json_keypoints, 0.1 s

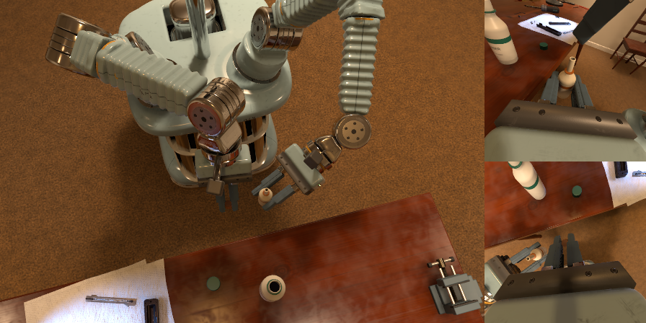R 548 -45 874, 46 -6 -88, -13 -99 0, 13. L 542 31 813, 32 -88 -35, -94 -34 -1, 28. Camera 748 -67 1663, -33 8 -94, 24 97 0
{"right": {"points": [492.2, -37.8, 980.0, 550.0, -28.5, 873.9, 545.8, -61.0, 873.9]}, "left": {"points": [503.5, 136.3, 854.8, 520.0, 22.5, 812.8, 564.7, 38.9, 813.1]}}

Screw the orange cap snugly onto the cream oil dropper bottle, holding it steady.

{"right": {"points": [452.5, -63.3, 1005.1, 509.2, -54.5, 898.8, 506.4, -82.4, 898.7]}, "left": {"points": [458.0, 106.4, 853.1, 476.7, -6.3, 810.9, 515.9, 7.8, 811.1]}}
